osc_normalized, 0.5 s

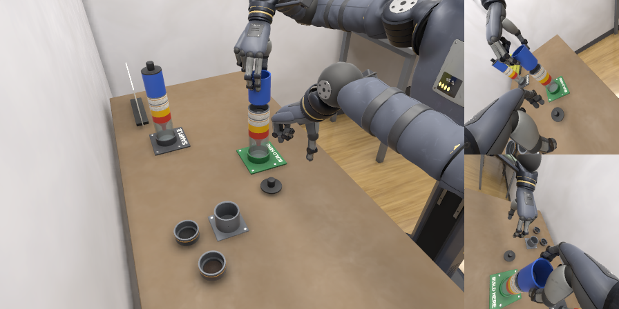R 446 -294 256, 0 0 -100, 70 72 0, 51, tips 15 12 124, 24 78 125, 6 78 125, -10 42 56, -22 42 51. L 447 -104 180, 0 0 -100, -17 99 0, 71, tips 15 -3 124, 24 -89 125, 6 -89 125, -10 -40 66, -21 -40 59. Camera 781 387 630, -27 -73 -63, -92 38 -5

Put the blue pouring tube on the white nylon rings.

[0.011, 0.003, -0.126, 0.000, 0.000, 0.000, 0.25, 0.000, 0.000, 0.000, 0.000, 0.000, 0.000, 0.000, 0.000, 0.000, 0.000, 0.000, 0.000, 0.000, 0.000, 0.000, 0.000, 0.000, 0.000, 0.000, 0.000, 0.000, -0.48, 0.000, 0.000, 0.000, 0.000, 0.000, 0.000, 0.000, 0.000, 0.000, 0.000, 0.000, 0.000, 0.000, 0.000, 0.000]
